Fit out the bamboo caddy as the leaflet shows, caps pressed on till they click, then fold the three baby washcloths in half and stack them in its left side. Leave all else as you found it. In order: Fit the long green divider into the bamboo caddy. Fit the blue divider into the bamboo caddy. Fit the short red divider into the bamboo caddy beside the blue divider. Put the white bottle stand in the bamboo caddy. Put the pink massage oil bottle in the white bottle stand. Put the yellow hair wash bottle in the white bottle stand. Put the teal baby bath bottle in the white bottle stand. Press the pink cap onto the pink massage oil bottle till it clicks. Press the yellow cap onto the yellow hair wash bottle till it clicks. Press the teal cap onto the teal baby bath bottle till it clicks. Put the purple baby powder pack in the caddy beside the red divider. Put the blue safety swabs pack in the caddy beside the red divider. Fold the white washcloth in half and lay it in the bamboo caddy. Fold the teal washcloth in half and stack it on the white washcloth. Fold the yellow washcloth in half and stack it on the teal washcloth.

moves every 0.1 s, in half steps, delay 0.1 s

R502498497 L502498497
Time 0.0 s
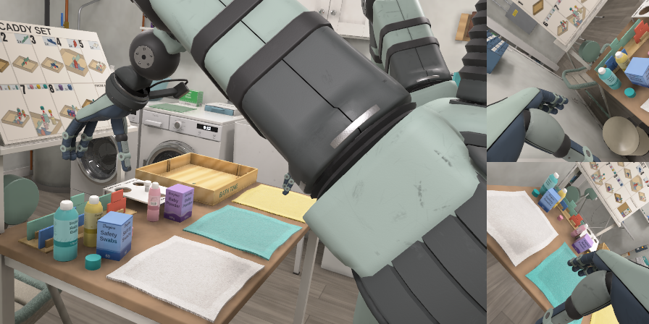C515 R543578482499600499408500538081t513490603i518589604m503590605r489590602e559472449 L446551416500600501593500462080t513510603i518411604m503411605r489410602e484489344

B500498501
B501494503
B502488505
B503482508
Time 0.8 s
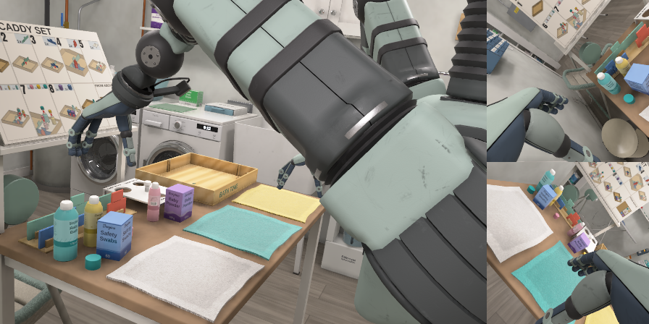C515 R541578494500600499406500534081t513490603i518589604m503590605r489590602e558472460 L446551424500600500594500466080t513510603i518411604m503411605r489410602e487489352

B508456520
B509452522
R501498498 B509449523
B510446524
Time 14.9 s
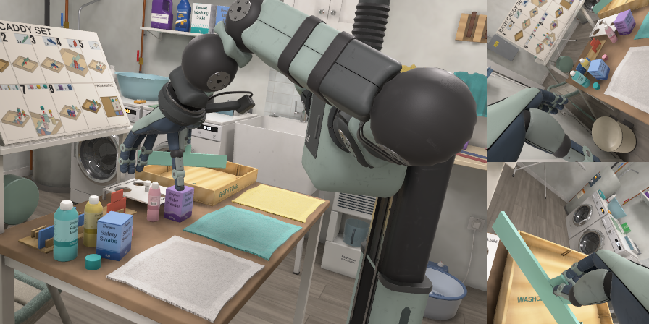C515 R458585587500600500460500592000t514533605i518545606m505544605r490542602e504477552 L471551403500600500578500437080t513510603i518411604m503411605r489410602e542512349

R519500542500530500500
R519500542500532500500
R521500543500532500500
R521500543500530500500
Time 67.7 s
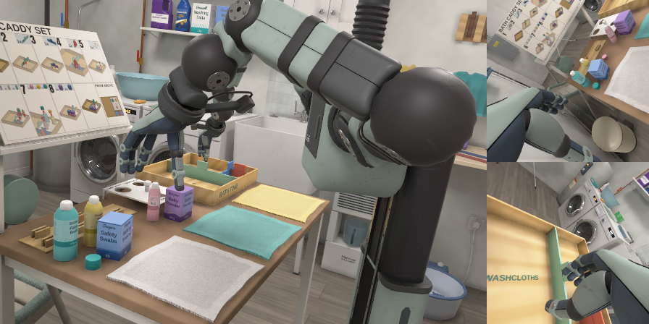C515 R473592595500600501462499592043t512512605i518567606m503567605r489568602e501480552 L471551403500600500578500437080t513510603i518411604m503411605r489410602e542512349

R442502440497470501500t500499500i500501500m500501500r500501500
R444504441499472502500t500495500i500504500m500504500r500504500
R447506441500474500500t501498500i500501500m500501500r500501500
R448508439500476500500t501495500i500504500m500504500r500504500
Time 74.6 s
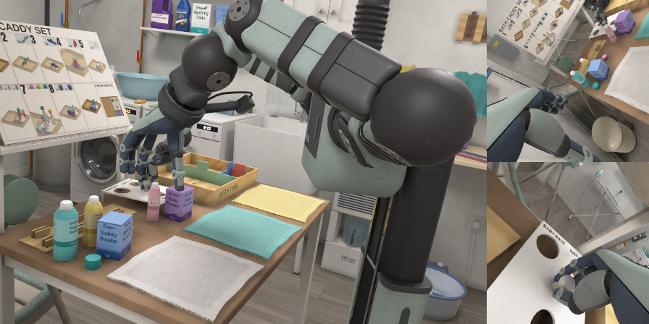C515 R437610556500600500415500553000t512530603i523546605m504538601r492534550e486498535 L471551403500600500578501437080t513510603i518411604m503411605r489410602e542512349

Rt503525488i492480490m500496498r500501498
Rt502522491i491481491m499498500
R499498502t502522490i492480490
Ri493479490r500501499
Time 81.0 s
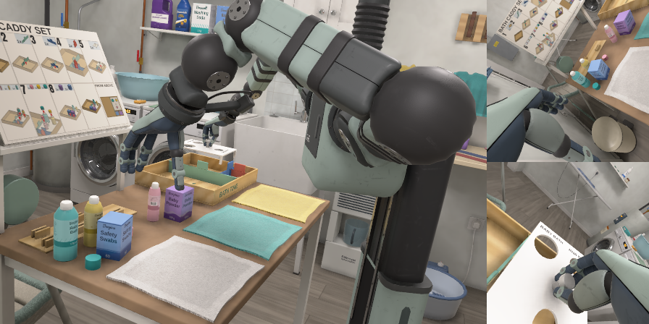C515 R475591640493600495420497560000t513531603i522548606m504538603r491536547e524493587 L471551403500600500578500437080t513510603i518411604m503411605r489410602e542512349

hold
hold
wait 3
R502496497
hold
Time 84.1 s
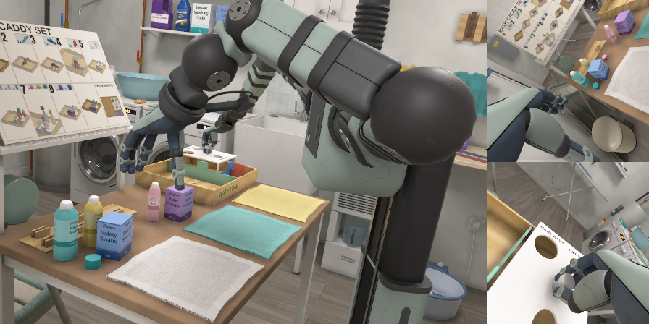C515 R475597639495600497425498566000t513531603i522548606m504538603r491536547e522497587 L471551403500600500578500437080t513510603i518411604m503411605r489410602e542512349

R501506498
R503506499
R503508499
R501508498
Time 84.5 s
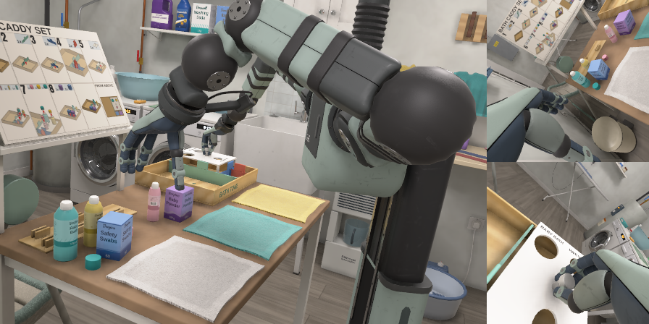C515 R475599639495600497425498566000t513531603i522548606m504538603r491536547e522498588 L471551403500600500578500437080t513510603i518411604m503411605r489410602e542512349

R501508498
R503508499
R503508499
R501508498499500502500
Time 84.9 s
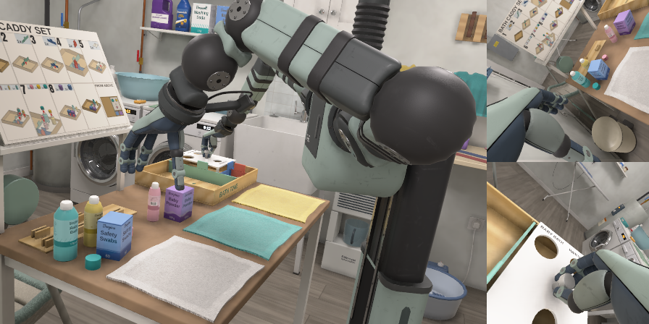C515 R475602639495600497425498566000t513531603i522548606m504538603r491536547e522500589 L471551403500600500578500437080t513510603i518411604m503411605r489410602e542512349

R501508498
R503508499
R503508499
R501508498
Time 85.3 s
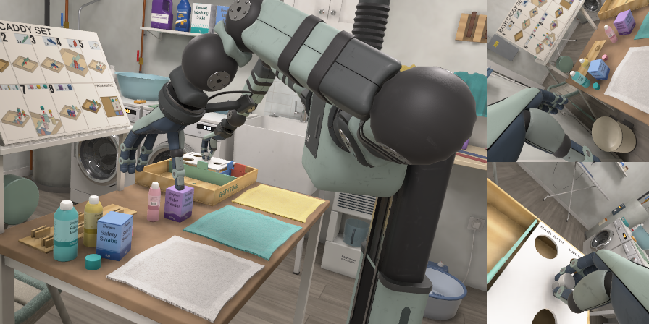C515 R475604639494600496425498566000t513531603i522548606m504538603r491536547e522502590 L471551403500600500578500437080t513510603i518411604m503411605r489410602e542512349

R501508498
R503510499
R503508499
R503508499
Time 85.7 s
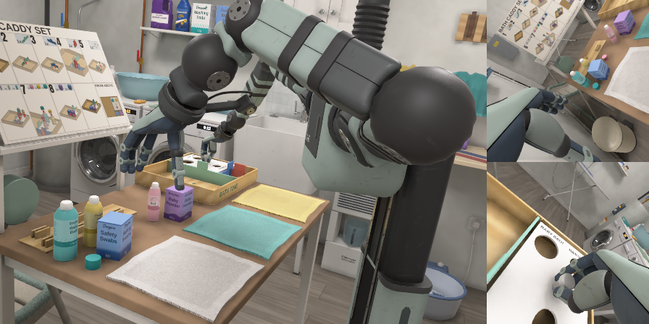C515 R475606640494600496425498566000t513531603i522548606m504538603r491536547e522504590 L471551403500600500578500437080t513510603i518411604m503411605r489410602e542512349

R501508498
R501508498
R503506499
R503504499
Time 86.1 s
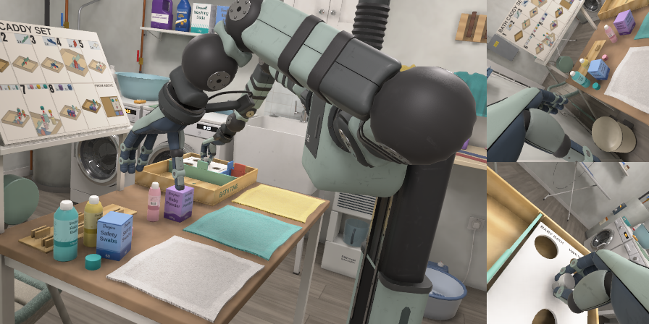C515 R475609640494600496425498566000t513531603i522548606m504538603r491536547e522506591 L471551403500600500578500437080t513510603i518411604m503411605r489410602e542512349

R503498499
hold
R501498498
hold
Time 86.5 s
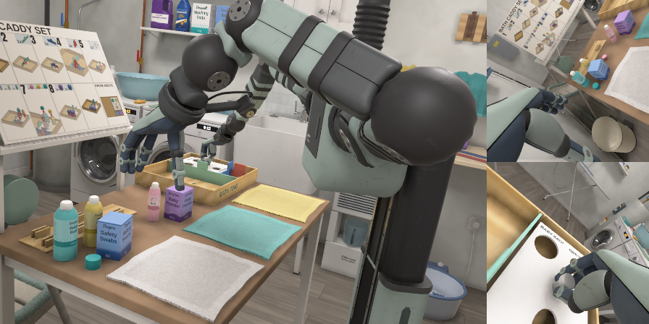C515 R475609640494600496425498566000t513531603i522548606m504538603r491536547e522506591 L471551403500600500578500437080t513510603i518411604m503411605r489410602e542512349

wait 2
Rt504516494i495484493
Rt499500500i500499500m500499500
Rt500499500i500501500m500501500
hold
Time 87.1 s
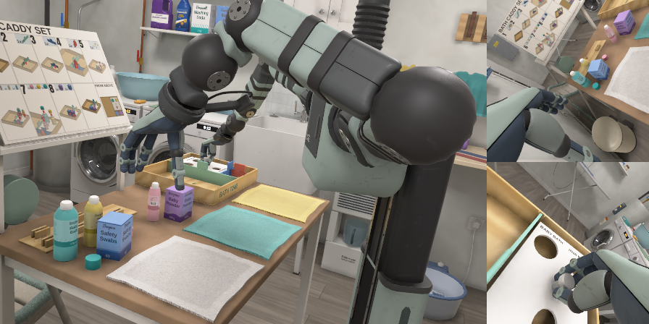C515 R475609640494600496425498566002t513529603i523549606m505538603r491536547e522506591 L471551403500600500578500437080t513510603i518411604m503411605r489410602e542512349

Rt500500499i499500499m500502500
Ri499500499m500502500
Rt500496500i499504499m500507501
Rt500490501i498508499m500517502r500499504
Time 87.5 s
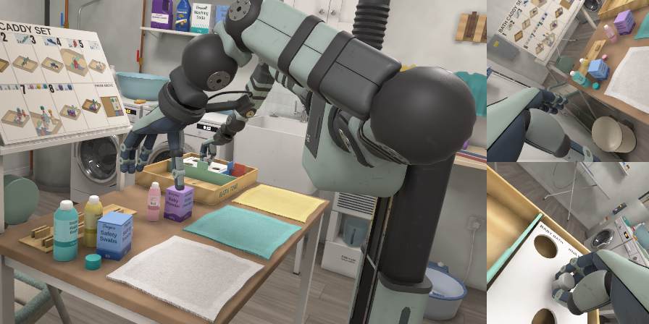C515 R475609640494600496425498566005t513528603i523551606m504539603r491536547e522506591 L471551403500600500578500437080t513510603i518411604m503411605r489410602e542512349

Rt500488501i499511498m500521501
Rt500488501i498511500m500520501r500499504
Ri499506501m501511501r500499504
Rt500497501m501504501r500499504
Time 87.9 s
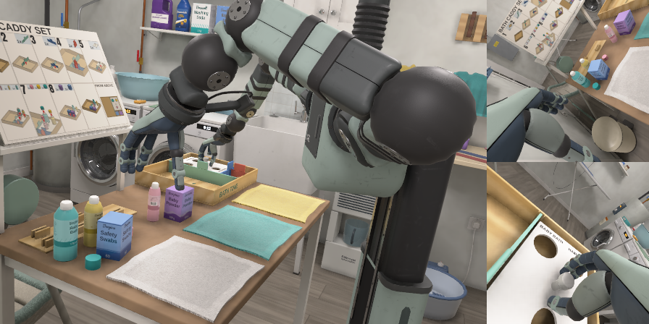C515 R475609640494600496425498566034t513516604i521563605m505562604r492535551e522506591 L471551403500600500578500437080t513510603i518411604m503411605r489410602e542512349

hold
Rt500502500r500500502
hold
hold
R503488499501500498500t500499500i500501499m500501500
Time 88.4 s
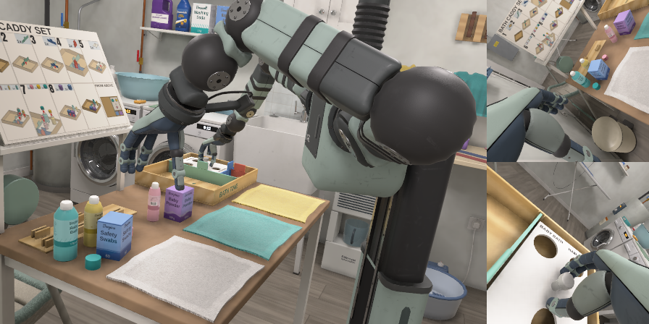C515 R475609640494600496425498566036t513515604i520564606m505564605r492534555e522506591 L471551403500600500578500437080t513510603i518411604m503411605r489410602e542512349

R503478499
R501468498502500497500t499498500i500502500m500502500
R500460496503500495500
R500454493506500494500t500497500i500503500m500503500
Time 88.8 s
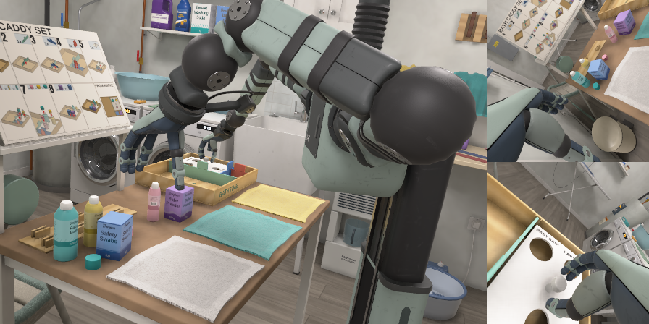C515 R475604640496600497425499566039t513514604i520565605m505565605r492534555e521503589 L471551403500600500578500437080t513510603i518411604m503411605r489410602e542512349

R497454482506498494500t500498500i500501500m500501500
R492458455502496497500t500497500i500502500m500502500
R486464429501494498500t500499500
R484472416501494498500t500498500i500502500m500502500
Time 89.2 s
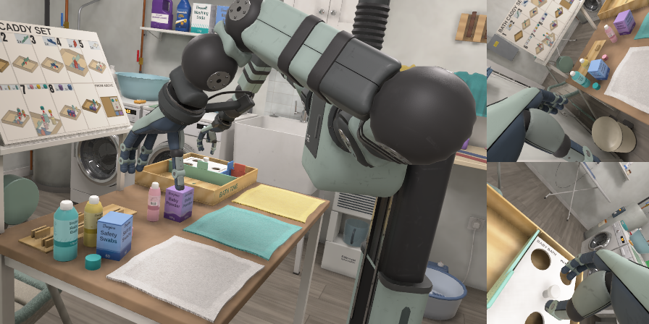C515 R473595633499600500423500564044t512511604i520567605m506567605r492534555e519493583 L471551403500600500578500437080t513510603i518411604m503411605r489410602e542512349

R482478413500494500500
R482480413500492500500t500498500m500502500
R481480414500492500500i500501500
R482482413498494499500i500501500
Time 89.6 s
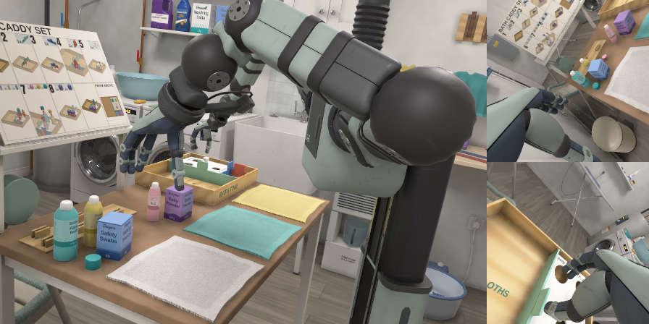C515 R469590614500600501420499560047t512510604i520569605m506569605r492534555e515483574 L471551403500600500578500437080t513510603i518411604m503411605r489410602e542512349

R484484414498494499500t500499500i500501500m500501500
R484486414500494500500t500499500i500501500
R483488411499494502500
R483490411500494500500
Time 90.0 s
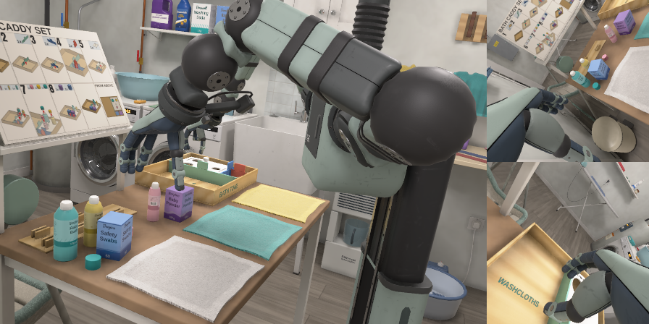C515 R465587595500600500417500556049t512509604i520570605m506570605r492534555e512477563 L471551403500600500578500437080t513510603i518411604m503411605r489410602e542512349

R482492413500494500500
R483494411500494500500
R485494412
R485496412500496500500
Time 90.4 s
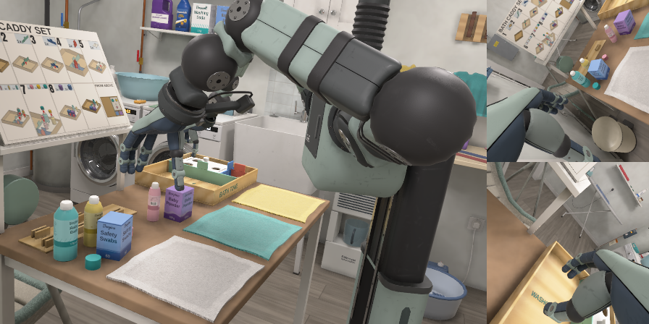C515 R461585575500600500415500553049t512509604i520570605m506570605r492534555e508473551 L471551403500600500578500437080t513510603i518411604m503411605r489410602e542512349

R485498412498494499500
R485498412498494499500
R484498414499496502500
R485498412499496502500
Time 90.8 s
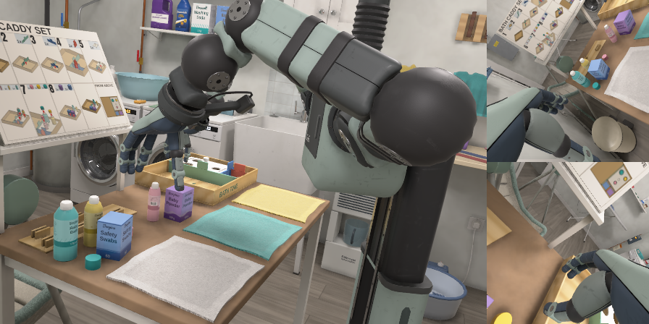C515 R457585556500600500413500550049t512509604i520570605m506570605r492534555e504472536 L471551403500600500578500437080t513510603i518411604m503411605r489410602e542512349

R485498412500494500500
R485498412500494500500
R484500414500496500500
R486506429
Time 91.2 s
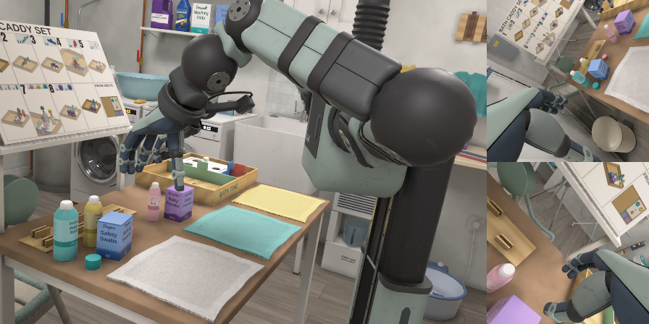C515 R453584536500600500411500546049t512509604i520570605m506570605r492534555e503472520 L471551403500600500578500437080t513510603i518411604m503411605r489410602e542512349

R488512446500498500500
R491518464e485518494
R492518474e481516512
R496516484
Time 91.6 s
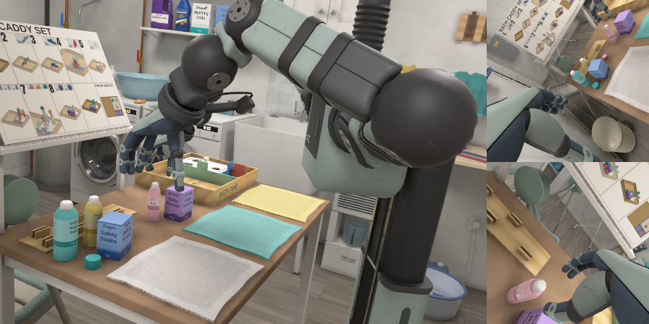C515 R451588525500600501411500546049t512508604i520570605m506570605r492534555e502475512 L471551403500600500578501437080t513510603i518411604m503411605r489410602e542512349

R497512489
R500506493
hold
hold
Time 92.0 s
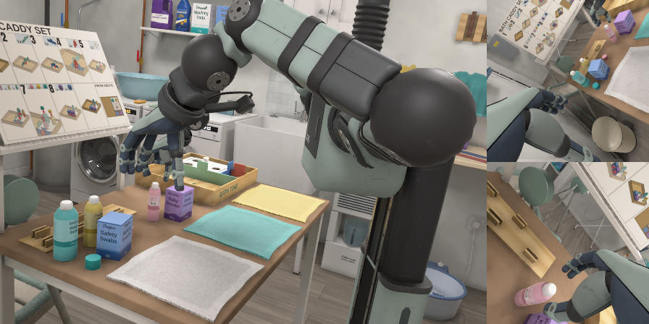C515 R450590523500600500411500546049t512508604i520570605m506570605r492534555e500478512 L471551403500600500578501437080t513510603i518411604m503411605r489410602e542512349

hold
hold
hold
R502500504
R501500505
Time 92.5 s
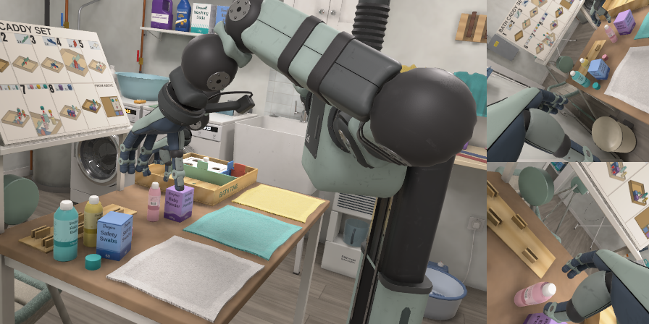C515 R450590523500600500411500546049t512508604i520570605m506570605r492534555e500478512 L471551403500600500578501437080t513510603i518411604m503411605r489410602e542512349

hold
R502500504
hold
hold
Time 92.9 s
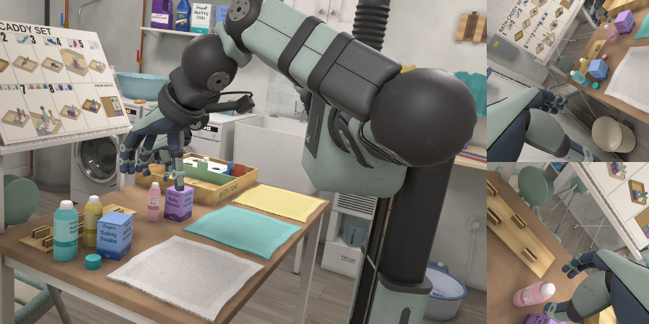C515 R450590523500600501411500545049t512508604i520570605m506570605r492534555e500478512 L471551403500600500578501437080t513510603i518411604m503411605r489410602e542512349

R502504501t500499500i500501500
R502510501m500501500
R502518501497500501500
R502522501
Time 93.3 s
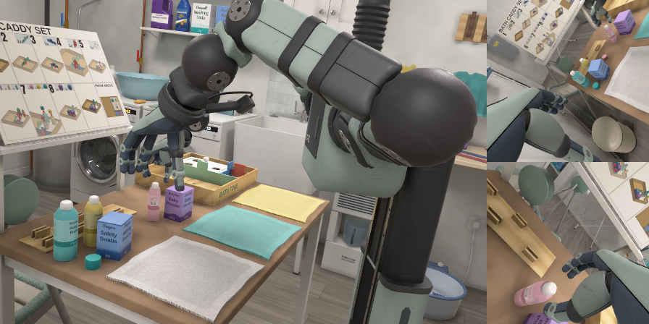C515 R450591523500600500411500546050t512508604i520571605m506571605r492534555e499479512 L471551403500600500578501437080t513510603i518411604m503411605r489410602e542512349

R502524501
R502526501t500501500
R503528499i500499500m500499500
R502528501t500502500i500498500m500498500
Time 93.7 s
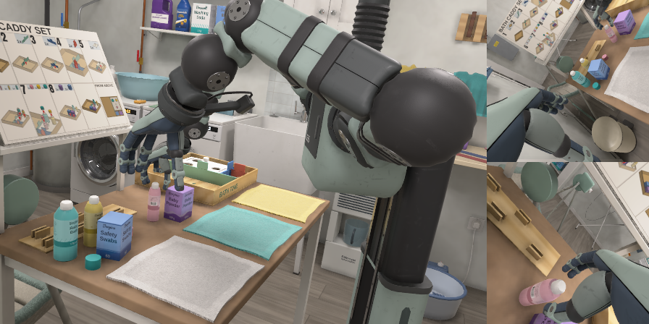C515 R450597523500600499411500546051t512508604i520571605m506571605r492534555e495483512 L471551403500600500578501437080t513510603i518411604m503411605r489410602e542512349

R503526502t500504500i499498500
R503522502500498500500t501509500i499496500m500496500r500500498
R501516503t500501500i500499500m500499500r500499500
R501514503t500498500r500500501
